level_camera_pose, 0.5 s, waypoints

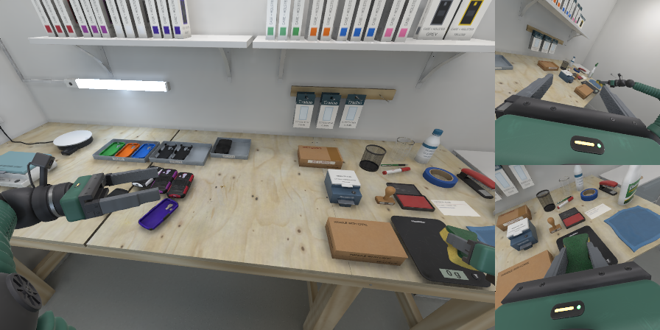R 529 448 292, 32 57 75, 92 0 -39, 45. L -207 302 345, 92 7 39, 40 -25 -88, 110. Base. Head 23 36. Camera 1488, 0 59 81, 100 0 0
R632612323532557575592500461045 L448576336592507539540475412110 B500500500 E500500

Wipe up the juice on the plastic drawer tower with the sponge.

R633612323532557575592500461043 B516453505
